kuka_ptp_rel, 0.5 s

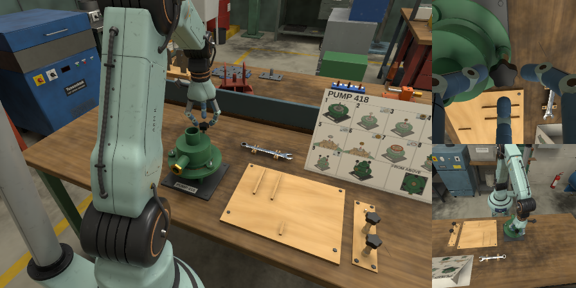R joints -14 15 101 -3 56 49, 451 106 185, 1 -1 -100, 83 -56 1, 43, tips 0 -29 147, 25 15 146, -26 15 147. Torso joints 273. Base. Camera -199 -261 653, 71 35 -61, 43 -90 -2

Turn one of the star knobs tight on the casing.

PTP_REL {A1 0.20, A2 -0.18, A3 0.23, A4 0.58, A5 -0.27, A6 -60.54}
GRIP(42.4)
